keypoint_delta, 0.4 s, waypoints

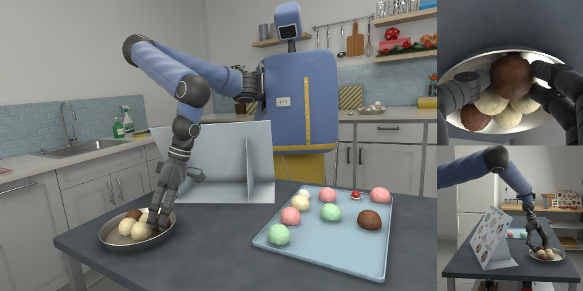R -189 332 668, -36 93 -10, -5 -13 -99, 42, tips 0 -33 176, 15 32 178, -15 31 178. Camera 371, -2 20 98, 100 9 0

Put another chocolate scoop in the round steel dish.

R500506500500502505500500495t500497500i500503500m500503500
